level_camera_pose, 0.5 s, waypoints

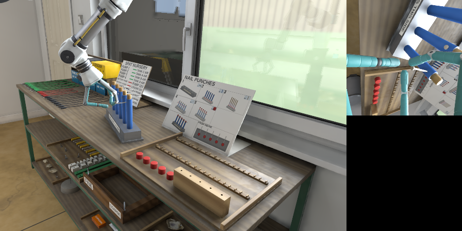R -246 356 1038, 44 87 22, 78 -49 38, 19, tips 0 -16 168, 14 8 168, -14 8 168. Base. Camera 509, 1 34 94, 100 -4 0
R439589509544587522578451538019t500500500i500500500m500500500 B500500500

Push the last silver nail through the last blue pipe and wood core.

R444589512545587522578450538000t500507499i494497499m506496499
